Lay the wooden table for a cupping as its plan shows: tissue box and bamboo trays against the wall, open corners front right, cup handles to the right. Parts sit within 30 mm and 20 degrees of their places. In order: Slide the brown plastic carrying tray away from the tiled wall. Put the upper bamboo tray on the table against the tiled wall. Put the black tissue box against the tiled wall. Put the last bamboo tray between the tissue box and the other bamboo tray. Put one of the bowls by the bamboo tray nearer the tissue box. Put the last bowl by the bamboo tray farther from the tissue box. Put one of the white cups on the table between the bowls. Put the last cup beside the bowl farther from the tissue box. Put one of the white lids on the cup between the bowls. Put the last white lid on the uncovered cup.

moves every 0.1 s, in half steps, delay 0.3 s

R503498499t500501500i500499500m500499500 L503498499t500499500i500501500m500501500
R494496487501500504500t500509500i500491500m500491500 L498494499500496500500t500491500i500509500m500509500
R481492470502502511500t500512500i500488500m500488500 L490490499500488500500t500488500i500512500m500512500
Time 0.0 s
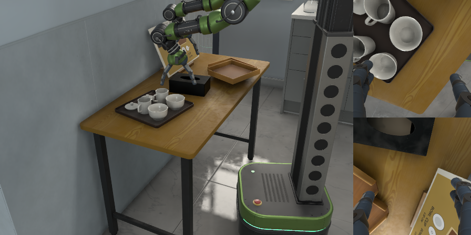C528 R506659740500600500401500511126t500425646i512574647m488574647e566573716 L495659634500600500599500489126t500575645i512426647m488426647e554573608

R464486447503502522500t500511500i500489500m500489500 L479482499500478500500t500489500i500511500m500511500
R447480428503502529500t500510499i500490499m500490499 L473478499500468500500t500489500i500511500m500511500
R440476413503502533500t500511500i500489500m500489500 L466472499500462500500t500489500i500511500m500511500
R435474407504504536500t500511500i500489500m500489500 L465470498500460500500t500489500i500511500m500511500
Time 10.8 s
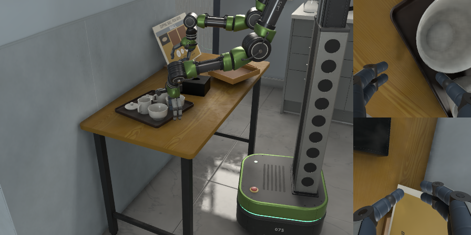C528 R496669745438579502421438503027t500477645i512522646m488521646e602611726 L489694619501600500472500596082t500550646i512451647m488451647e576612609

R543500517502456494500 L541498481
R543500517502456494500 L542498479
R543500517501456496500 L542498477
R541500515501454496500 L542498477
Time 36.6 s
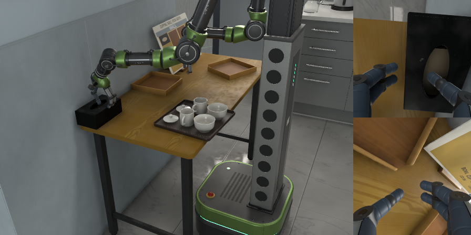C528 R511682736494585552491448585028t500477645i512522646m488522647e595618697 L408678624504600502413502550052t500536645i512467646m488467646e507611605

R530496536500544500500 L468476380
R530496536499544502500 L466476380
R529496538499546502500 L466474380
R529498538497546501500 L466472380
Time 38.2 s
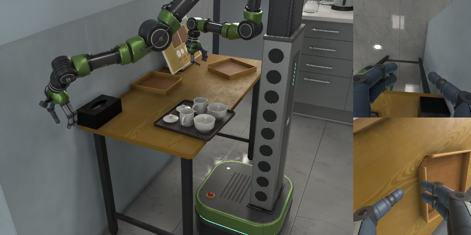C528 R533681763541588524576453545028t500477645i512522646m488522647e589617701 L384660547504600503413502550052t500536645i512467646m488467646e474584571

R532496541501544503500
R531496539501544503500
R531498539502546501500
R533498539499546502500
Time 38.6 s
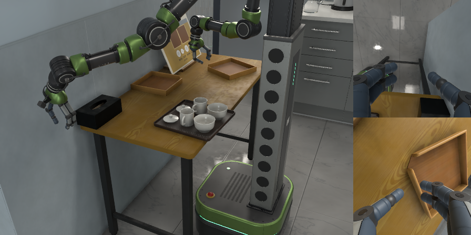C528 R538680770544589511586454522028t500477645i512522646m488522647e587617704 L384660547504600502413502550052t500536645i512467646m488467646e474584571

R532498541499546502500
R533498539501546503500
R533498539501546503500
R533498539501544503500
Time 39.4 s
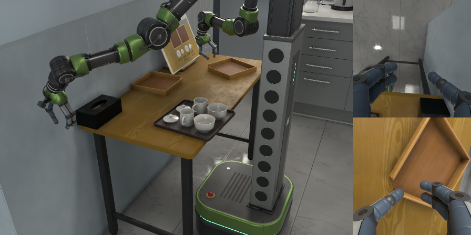C528 R549680783541590486585457471028t500477645i512522646m488522647e585616712 L384660547504600502413502550052t500536645i512467646m488467646e474584571

R533498539502546501500
R533498539501546503500
R535498540501544503500
R533498537501542503500
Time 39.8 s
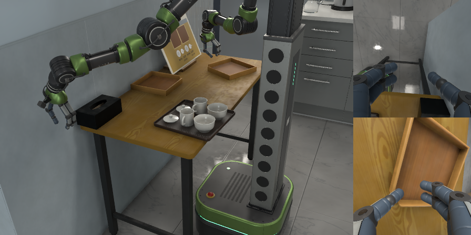C528 R555679790535591475574457447028t500477645i512522646m488522647e585615716 L384660547504600502413502550052t500536645i512467646m488467646e474584571

R528498533502538501500
R523498525502530501500
R514498515502518501500
hold
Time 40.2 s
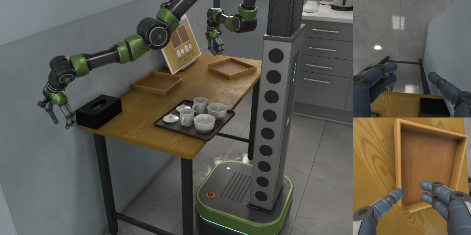C528 R560679796526591468558459429028t500477645i512522646m488522647e585614721 L384660547504600502413502550052t500536645i512467646m488467646e474584571

R504500501
hold
hold
hold
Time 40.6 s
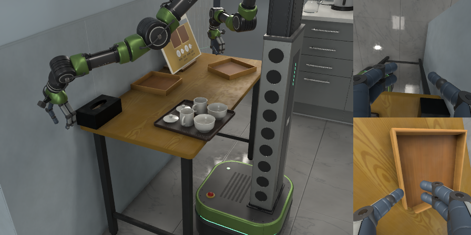C528 R562679798523591466552459425028t500477645i512522646m488522647e586614722 L384660547504600502413502550052t500536645i512467646m488467646e474584571

R500520500
R500540500500498500500
R500560500
R500568500
R500562500
R500550500t500504500i500496500m500495500
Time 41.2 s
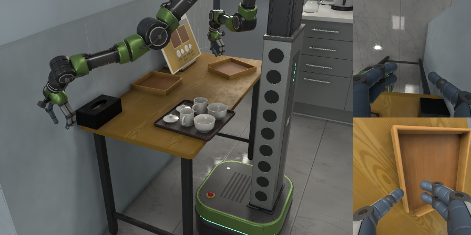C528 R561685798523591466552459425028t500477645i512522646m488522647e585614723 L384660547504600502413502550052t500536645i512467646m488467646e474584571

R502532501t500505500i500495500
R502518501m500494500
R502508501t500505500i500495500m500494500
R502506501t500505500i500495500m500494500
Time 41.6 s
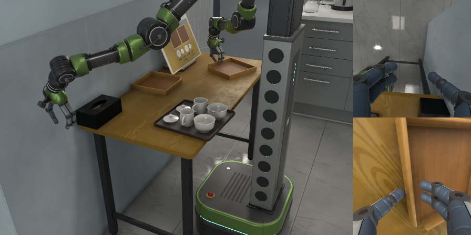C528 R561695798523591466552459425022t500480645i512519646m488519647e584613725 L384660547504600502413502550052t500536645i512467646m488467646e474584571

R503506499t500505500i500495500m500494500
R503506499t500505500i500495500m500494500
Rt500505500i500495500m500494500
R502504501t500502500i500495500m500499499
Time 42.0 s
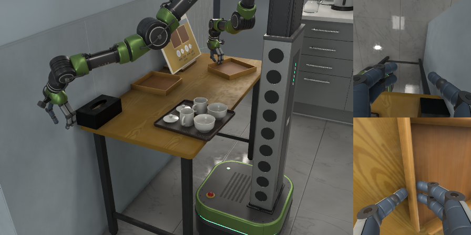C528 R561696798523591467553459425010t500486645i512514647m488512647e584613726 L384660547504600502413502550052t500536645i512467646m488467646e474584571

R502502501i500499500m500497499
R502498501499500497500t500510495i500493496m500490495
R502492501495500496500t500519490i500485493m500482492
R502484501488500492500t500526484i500479489m500477488
R501478503481500487500t500524486i500480490
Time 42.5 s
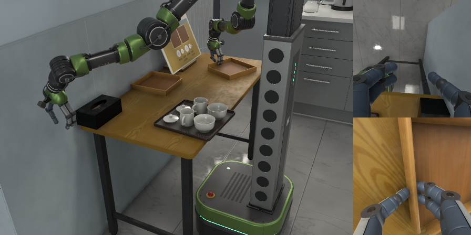C528 R561697798523591467553459425006t500488646i512511647m488511647e584613726 L384660547504600502413502550052t500536645i512467646m488467646e474584571

R499474502478498484500t500523487
R495472496481496487500t500522488i500479489m500477488
R491474484488490492500m500476488
R480476465493478495500 L503498499
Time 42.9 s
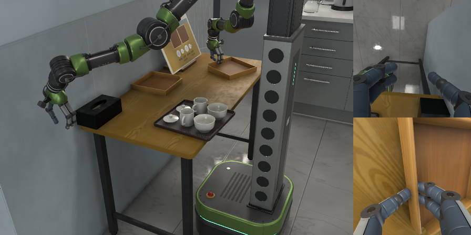C528 R561694798528587460550451429002t500491643i512510647m488510647e582610732 L384660547504600502413502550052t500536645i512467646m488467646e474584571

R471482445497466497500
R462486434499458497500
R460488428498456499500
R460490427498456499500
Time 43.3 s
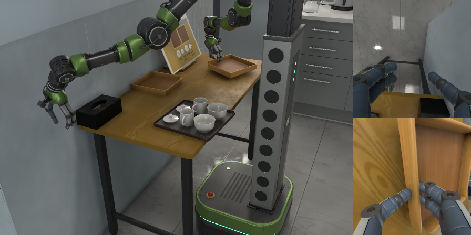C528 R559690794536583457553444437002t500491643i512511647m488511648e580611729 L384660547504600502413502550052t500536645i512467646m488467646e474584571

R460492427498454499500t500521489i500477488m500475487
R463496425498454499500
R462496427498454499500
R462496427499454497500
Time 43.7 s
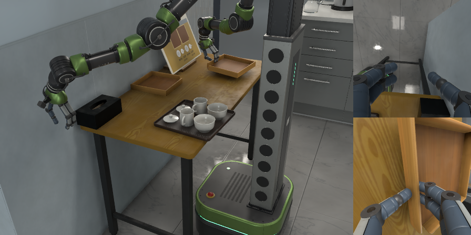C528 R551688782547583469569444453003t500491643i512511647m488511648e582615717 L384660547504600502413502550052t500536645i512467646m488467646e474584571

R462494427499454497500
R463494425497454497500
R465494424496454499500
R465494424498454499500
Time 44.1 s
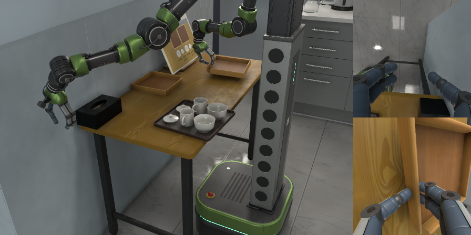C528 R544688769554583485579444475003t500491643i512511647m488511648e584616708 L384660547504600502413502550052t500536645i512467646m488467646e474584571

R467494425498456499500t500520490i500477487m500474486
R467494425498456499500
R467494425498454499500
R470494424499454497500
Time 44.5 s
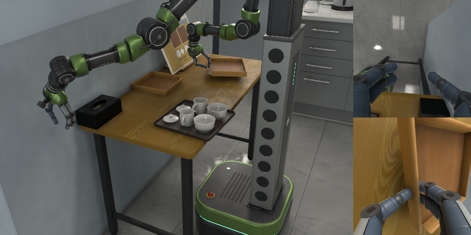C528 R537687756556583500583444499003t500491643i512511647m488511648e588617702 L384660547504600502413502550052t500536645i512467646m488467646e474584571

R470492424501454498500
R472490422501454498500
R472488422499454497500
R474488423499456497500
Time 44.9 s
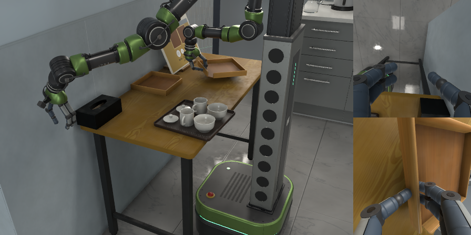C528 R531686742554583516579444523002t500491643i512511647m488510648e592617698 L384660547504600502413502550052t500536645i512467646m488467646e474584571

R475488421498456499500
R475488421500456500500
R475488421501454498500
R474488423501454498500
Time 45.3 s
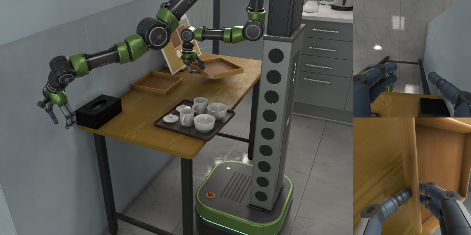C528 R525684729548582531569443545002t500491643i512511647m488510648e594618697 L384660547504600502413502550052t500536645i512467646m488467646e474584571

R474490423501454498500t500519491i500476487
R472490424500454500500
R471492426500454500500
R470494428501454498500
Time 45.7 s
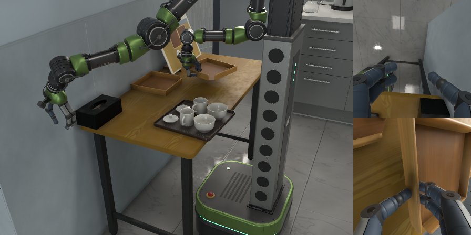C528 R520682715537582543553443563002t500491643i512511647m488510648e595618697 L384660547504600502413502550052t500536645i512467646m488467646e474584571

R470494428501454498500
R470496430501454498500
R466496433500454500500
R463496436500454500500
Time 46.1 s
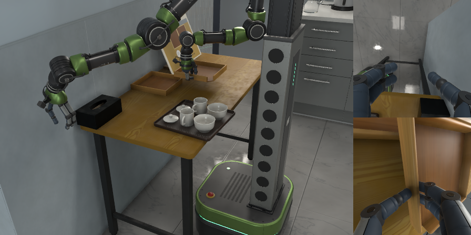C528 R514681702523582552533443575003t500491644i512511647m488510648e592618697 L384660547504600502413502550052t500536645i512467646m488467646e474584571

R464496439500454500500
R462494440500454500500i500476486
R463494442500454500500
R462494446500454500500
